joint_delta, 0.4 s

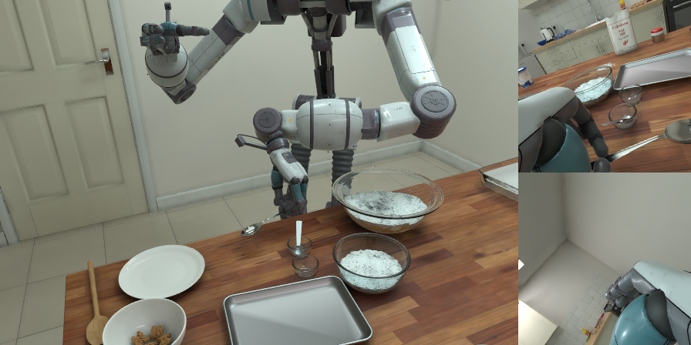R joints 28 45 -6 129 59 -26 87, 632 -165 512, 27 96 7, 96 -27 10, 119, tips 21 -14 152, 30 130 154, 6 130 155. L joints 61 30 -75 106 8 -113 128, 645 110 54, 25 4 -97, -44 -89 -15, 0, tips 23 -43 133, 28 -67 136, 8 -55 81. Torso joints 529. Camera 1559 468 642, -81 -39 -43, -41 91 -6

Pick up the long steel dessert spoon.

R500499500501498499501500t500500500m500500500 L531558507549523544441500t501495498i501504498m500500500
